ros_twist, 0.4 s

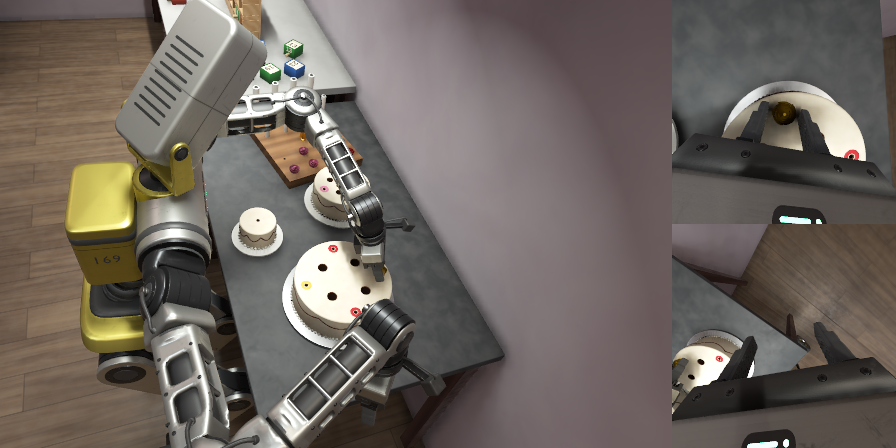R 360 -404 269, 12 -8 -99, -57 -82 0, 80. L 510 -48 110, 32 -12 -94, -34 -94 0, 42. Base. Camera 105 -681 1062, 26 62 -74, 96 -23 14

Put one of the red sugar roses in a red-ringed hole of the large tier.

right_twist: {linear: {x: 0.000, y: 0.000, z: 0.000}, angular: {x: 0.00, y: 0.00, z: 0.00}}
right_gripper: {position: 0.080}
left_twist: {linear: {x: 0.000, y: 0.016, z: 0.077}, angular: {x: 0.00, y: 0.00, z: 0.00}}
left_gripper: {position: 0.042}
cmd_vel: {linear: {x: 0.000, y: 0.000}, angular: {z: 0.000}}
